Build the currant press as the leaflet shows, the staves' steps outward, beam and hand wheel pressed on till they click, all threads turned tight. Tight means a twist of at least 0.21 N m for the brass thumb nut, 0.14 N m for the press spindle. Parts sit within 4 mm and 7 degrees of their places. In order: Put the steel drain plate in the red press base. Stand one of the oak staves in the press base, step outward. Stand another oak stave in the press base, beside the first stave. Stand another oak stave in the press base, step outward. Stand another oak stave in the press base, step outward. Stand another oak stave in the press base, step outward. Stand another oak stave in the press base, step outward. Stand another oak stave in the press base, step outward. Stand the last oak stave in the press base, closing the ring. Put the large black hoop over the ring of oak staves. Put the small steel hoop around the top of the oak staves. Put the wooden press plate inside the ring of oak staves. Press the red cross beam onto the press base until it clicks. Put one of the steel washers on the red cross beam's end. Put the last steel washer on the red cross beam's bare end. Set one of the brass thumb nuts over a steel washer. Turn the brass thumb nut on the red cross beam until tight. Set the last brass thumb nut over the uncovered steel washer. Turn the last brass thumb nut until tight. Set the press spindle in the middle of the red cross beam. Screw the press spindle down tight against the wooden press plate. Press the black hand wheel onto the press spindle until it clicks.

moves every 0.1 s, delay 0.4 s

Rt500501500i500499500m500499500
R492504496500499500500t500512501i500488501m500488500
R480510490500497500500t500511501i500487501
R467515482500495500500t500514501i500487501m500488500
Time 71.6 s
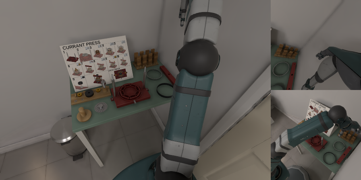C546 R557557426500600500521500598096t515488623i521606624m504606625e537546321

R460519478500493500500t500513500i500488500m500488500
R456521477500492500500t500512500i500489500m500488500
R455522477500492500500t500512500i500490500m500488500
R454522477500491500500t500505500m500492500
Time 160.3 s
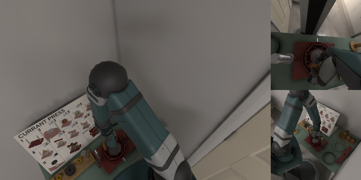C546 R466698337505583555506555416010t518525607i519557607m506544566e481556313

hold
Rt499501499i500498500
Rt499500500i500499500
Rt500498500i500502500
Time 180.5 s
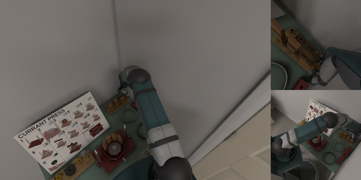C546 R479702423536590476440542568014t517526606i518567608m506544575e502590351

Ri501495500
Ri501495500
Ri500495500
Ri500499500
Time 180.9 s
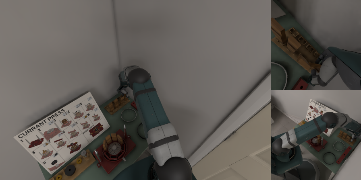C546 R479702423536590476440542568013t517524606i518561608m506544575e502590350

Rt500503499i500498498m500500499
Rt500504499m500500497
R499500501i500497498
Rm500500497
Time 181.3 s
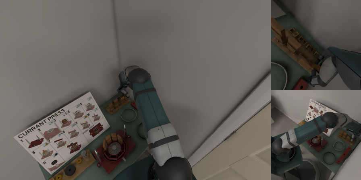C546 R479702423536590476440542568012t517523606i519556608m506544575e502590350

R499500501m500500497
Rm500500497
Rm500500497
R500500500
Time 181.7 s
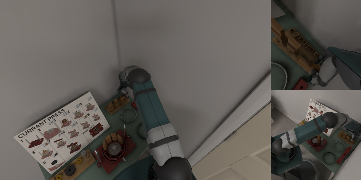C546 R479702423536590477440542568009t517526606i519556608m506544572e502590351

Rm500500497
hold
R500499500
R500495500
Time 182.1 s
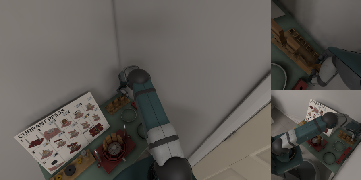C546 R478702423536590476440542568009t517526606i519556608m506544569e502591351

R500489500
R500481500
R500473500
R500461500
R500450499500499500500
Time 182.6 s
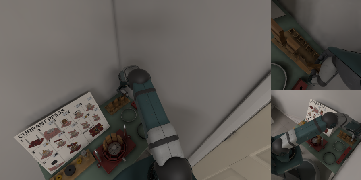C546 R478702423536590476440542568009t518526606i519555607m506544566e502590350

R498445493499498500500
R496448484499497499500
R491460469498494499500
R487473457497491498500
